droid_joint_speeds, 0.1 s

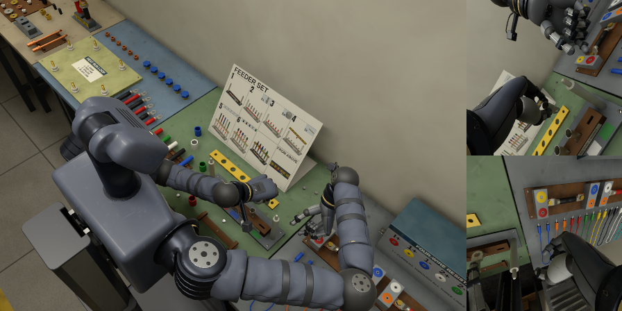R joints 77 53 -85 95 100 -104 93, 416 -247 961, -70 47 -53, 19 -60 -78, 19, tips 15 23 124, 15 70 125, 7 43 74, -10 40 66, -21 39 60. L joints 32 -2 -69 113 -17 -98 39, 430 -108 945, 33 12 -94, -88 41 -26, 4, tips 15 -33 124, 16 -59 126, 7 -45 63, -10 -43 56, -22 -41 51. Torso joints 728. Base. Camera -94 -491 2027, 42 43 -80, 72 -70 0

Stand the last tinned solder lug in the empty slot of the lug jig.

[0.00, 0.04, 0.00, 0.04, 0.00, 0.00, 0.00, 0.81, 0.000, 0.000, 0.000, 0.000, 0.000, 0.000, 0.000, 0.000, 0.000, 0.000, 0.000, 0.000, 0.000, 0.000, 0.000, 0.12, -0.23, 0.05, -0.22, 0.60, -0.45, 0.81, 1.00, 0.000, 0.000, 0.000, 0.000, 0.000, 0.000, 0.000, 0.000, 0.000, 0.000, 0.000, 0.000, 0.000, 0.000, 0.000, 0.000, 0.000, 0.000, 0.00]
